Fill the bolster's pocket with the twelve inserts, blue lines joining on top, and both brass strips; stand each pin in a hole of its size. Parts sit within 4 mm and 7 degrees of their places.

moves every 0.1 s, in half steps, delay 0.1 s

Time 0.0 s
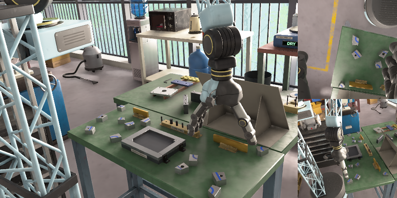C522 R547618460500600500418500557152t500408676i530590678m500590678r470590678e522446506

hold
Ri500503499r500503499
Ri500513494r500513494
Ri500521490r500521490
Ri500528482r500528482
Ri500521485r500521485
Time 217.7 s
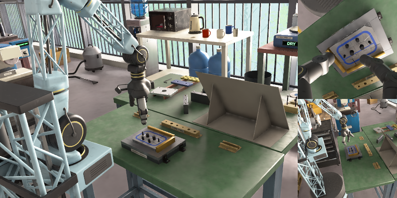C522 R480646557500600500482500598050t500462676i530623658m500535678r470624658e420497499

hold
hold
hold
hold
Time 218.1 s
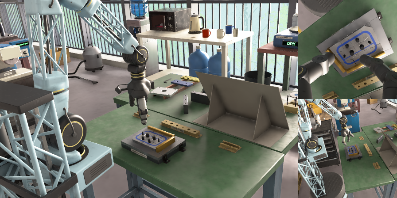C522 R480646557500600500482500598050t500462676i530623658m500535678r470624658e420497499

done
